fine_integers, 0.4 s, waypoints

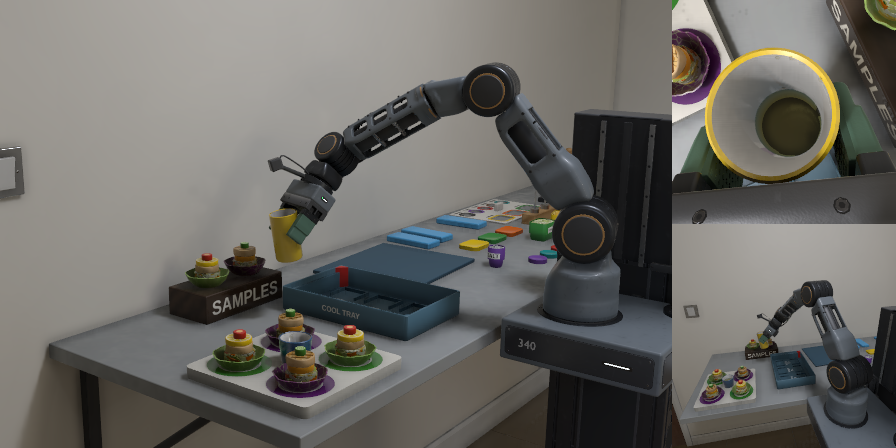R 326 -506 183, 62 -18 -77, -29 -96 -1, 55. Base. Camera 1643 626 609, -77 -59 -23, -61 79 1
32605,-50650,18267,28365,-4206,10350,5488,0,0,0

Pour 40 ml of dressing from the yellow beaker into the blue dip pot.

26512,-59128,19267,27229,-5782,10918,4701,69,0,-3
